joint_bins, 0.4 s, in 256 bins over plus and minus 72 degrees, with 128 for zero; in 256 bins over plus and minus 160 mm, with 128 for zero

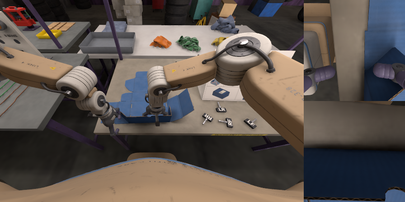R joints 94 -10 -115 86 -65 0 94, 343 -16 18, 6 1 -100, -4 100 1, 86, tips 0 -52 146, 0 50 146. L joints 99 26 -116 126 -62 -12 8, 296 173 43, 5 -11 -99, 100 4 5, 47, tips 0 32 130, 0 -32 130. Torso joints 491. Base. Head 0 55. Camera 92 2 549, 57 0 -82, 0 -100 0

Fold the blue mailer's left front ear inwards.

129 128 129 129 128 128 128 173 128 128 128 128 128 128 129 116 129 110 130 137 124 83 128 124 128 128 133 128 126 128 128 128 128 128
